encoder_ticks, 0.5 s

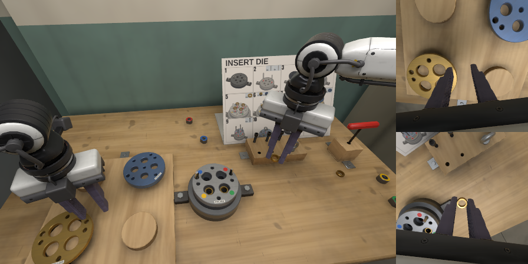R joints 108 39 -109 99 -77 81 -94, 473 -191 123, 0 -1 -100, -50 -86 1, 21. L joints 105 65 -112 131 -91 80 -92, 339 256 70, 0 0 -100, 40 -92 0, 38. Torso joints 385. Base. Camera 153 3 501, 73 2 -68, 3 -100 0
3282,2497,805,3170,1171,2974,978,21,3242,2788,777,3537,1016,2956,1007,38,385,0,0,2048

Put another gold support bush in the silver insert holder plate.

3265,2290,819,3139,1195,2925,1357,0,3243,2788,777,3538,1017,2956,1007,38,384,0,0,2048
